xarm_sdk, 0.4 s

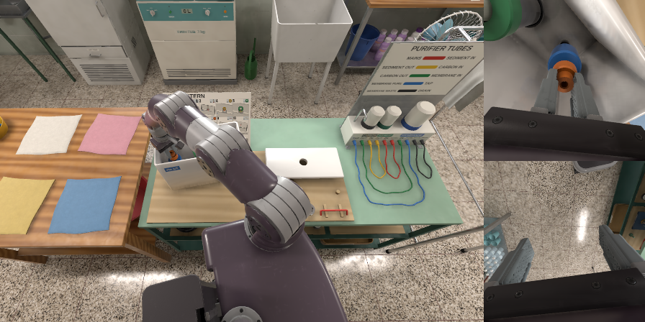R 292 -306 487, 0 0 -100, 0 100 0, 94. L -208 642 215, 0 1 -100, -86 -52 0, 23. Base. Head 76 60. Camera -45 68 1035, 12 49 -86, 97 -24 0
right.set_servo_cartesian([291.8, -306.2, 486.8, -179.9, 0.0, 180.0])
right.set_gripper_position(850)
left.set_servo_cartesian([-208.4, 642.4, 215.3, -179.8, 0.8, -58.9])
left.set_gripper_position(204)
base.move(0.0, 0.0, 0.0)
head.move(75.9, 59.7)

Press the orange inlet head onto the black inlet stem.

right.set_servo_cartesian([291.9, -306.5, 486.6, -180.0, -0.1, 180.0])
left.set_servo_cartesian([-208.6, 642.2, 215.1, -179.9, 0.6, -58.9])
left.set_gripper_position(304)
